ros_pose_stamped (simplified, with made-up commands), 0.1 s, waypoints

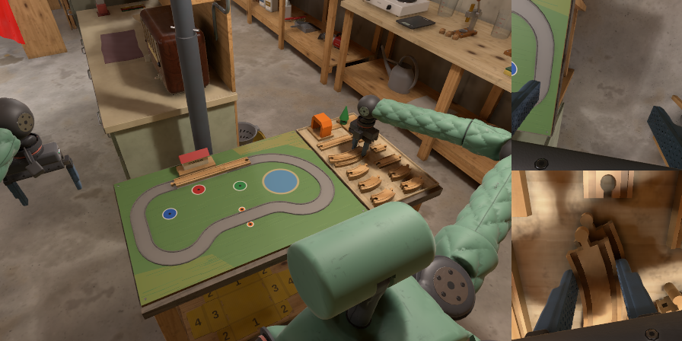R 731 -574 33, 0 1 -100, -97 -23 0, 39. L 618 483 363, 0 0 -100, -1 100 0, 110. Base. Camera -121 265 965, 67 -29 -68, -41 -91 -2
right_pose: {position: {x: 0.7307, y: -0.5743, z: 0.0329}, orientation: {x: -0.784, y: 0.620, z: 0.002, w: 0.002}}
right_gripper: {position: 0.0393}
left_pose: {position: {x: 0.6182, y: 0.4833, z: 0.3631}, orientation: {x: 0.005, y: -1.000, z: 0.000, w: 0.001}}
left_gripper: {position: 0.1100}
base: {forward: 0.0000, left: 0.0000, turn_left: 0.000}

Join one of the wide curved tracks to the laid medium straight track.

right_pose: {position: {x: 0.7307, y: -0.5743, z: 0.0479}, orientation: {x: -0.783, y: 0.622, z: 0.000, w: 0.002}}
right_gripper: {position: 0.0247}
left_pose: {position: {x: 0.6178, y: 0.4836, z: 0.3633}, orientation: {x: 0.001, y: -1.000, z: 0.000, w: 0.001}}
base: {forward: 0.0000, left: -0.0001, turn_left: 0.001}
